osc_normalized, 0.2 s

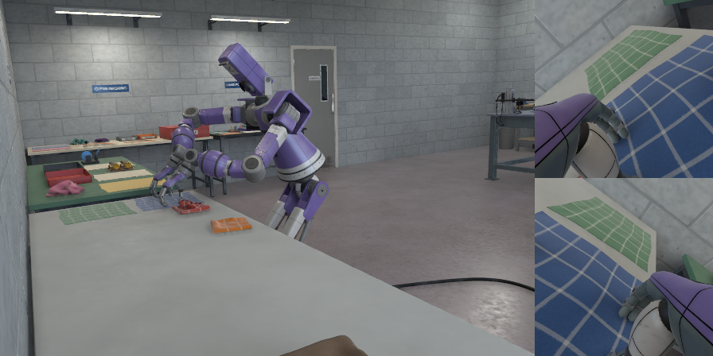R 569 -176 815, 1 0 -100, 100 -7 1, 50, tips 15 16 124, 21 78 125, 4 82 125, -13 80 122. L 586 29 815, 2 0 -100, -100 7 -2, 52, tips 14 -14 124, 21 -80 125, 4 -83 125, -12 -81 122. Base. Camera 1116 1916 1257, -47 -86 -18, -87 48 -5

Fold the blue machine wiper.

[0.001, 0.000, -0.008, 0.000, 0.000, 0.000, 0.76, 0.007, 0.082, -0.031, 0.004, -0.064, -0.014, 0.000, -0.048, -0.008, 0.000, -0.030, 0.000, 0.000, 0.000, 0.000, 0.000, 0.000, 0.000, 0.64, 0.012, -0.097, -0.028, -0.006, 0.066, -0.008, 0.000, 0.048, -0.002, 0.000, 0.021, 0.000, 0.000, 0.000, 0.000]
